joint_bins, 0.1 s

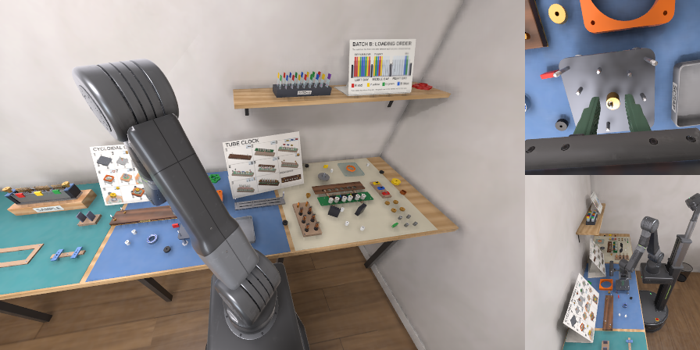R joints -42 36 109 0 35 44, 384 209 84, 0 0 -100, -3 -100 0, 34. Torso joints 495. Base. Head -9 41. Camera -86 -11 723, 74 -11 -66, -15 -99 0

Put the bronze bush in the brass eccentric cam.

128 122 127 128 135 128 106 128 128 128 128 128 128
